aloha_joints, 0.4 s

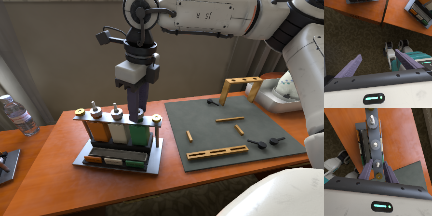R joints 121 44 -103 105 -70 86 25, 454 -172 164, 12 8 -99, 57 -82 0, 40. L joints 6 138 33 100 -32 109 -147, 280 301 367, 0 0 -100, 0 -100 0, 128. Torso joints 210. Base. Head -34 37. Camera 142 -49 432, 66 -44 -61, -56 -83 0
[0.112, 2.402, 0.576, 1.740, -0.561, 1.904, -2.569, 1.00, 2.118, 0.764, -1.791, 1.833, -1.215, 1.498, 0.438, 0.32, 0.210, 0.000, 0.000, 0.000, -0.593, 0.652]

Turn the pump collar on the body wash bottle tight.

[0.111, 2.398, 0.575, 1.741, -0.561, 1.903, -2.570, 1.00, 2.045, 0.656, -1.724, 1.691, -1.194, 1.664, -0.221, 0.32, 0.210, 0.000, 0.000, 0.000, -0.592, 0.652]
